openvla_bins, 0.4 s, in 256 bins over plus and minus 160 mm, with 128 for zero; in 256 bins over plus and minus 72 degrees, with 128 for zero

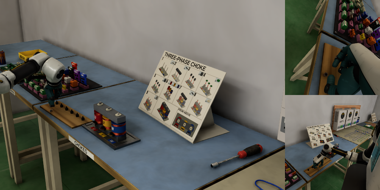R -404 48 1664, 1 94 35, -36 -33 88, 9, tips 17 30 106, 18 65 108, 6 43 74, -10 40 66, -21 39 60. Base. Camera 663, -1 -94 -35

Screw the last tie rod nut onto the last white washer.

128 138 131 128 129 128 24 128 128 128 128 128 128 128 128 128 128 128 128 128 128 128 128 128 128
